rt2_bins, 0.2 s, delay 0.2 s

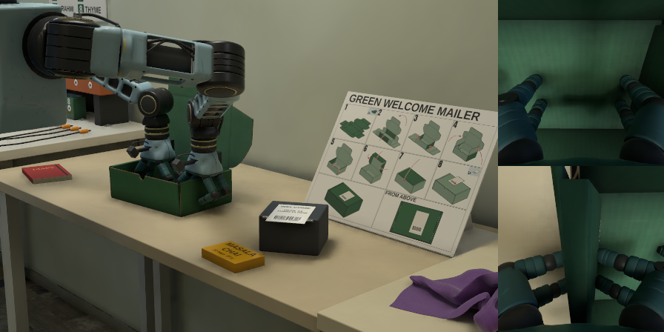R 472 -83 9, 0 4 -100, -9 100 4, 19, tips 19 -13 108, 19 22 109, -19 22 109, -19 -12 108. L 462 79 16, 0 0 -100, -9 100 0, 95, tips 19 56 131, 19 -56 131, -19 -56 131, -19 56 131. Base. Camera -624 -1462 524, 65 72 -23, 74 -67 -1

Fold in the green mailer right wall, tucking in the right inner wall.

0 128 128 128 128 128 128 255 128 131 129 128 129 129 128 128 130 128 131 129 128 128 128 128 128 128 36 127 128 129 128 128 128 128 128 128 128 128 128 128 128 128
